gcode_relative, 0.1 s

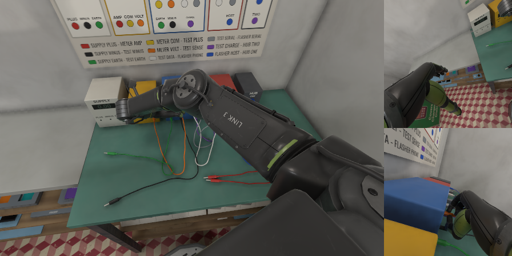R 566 -256 78, 18 -60 -78, -40 -77 50, 0, tips 12 37 105, 19 55 108, 6 46 63, -10 43 55, -22 42 51. L 329 328 259, 0 -1 -100, -100 0 0, 96, tips 15 12 123, 21 -106 124, 4 -106 125, -13 -107 122, -28 -104 102. Base. Head -29 50. Camera 85 -32 576, 57 -32 -76, -49 -87 0

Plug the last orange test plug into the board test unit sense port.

T1 G91 G1 X-2.3 Y0.4 Z-0.6 A0.0 B0.0 C0.0 S0.2
T2 G91 G1 X1.0 Y-0.4 Z-0.2
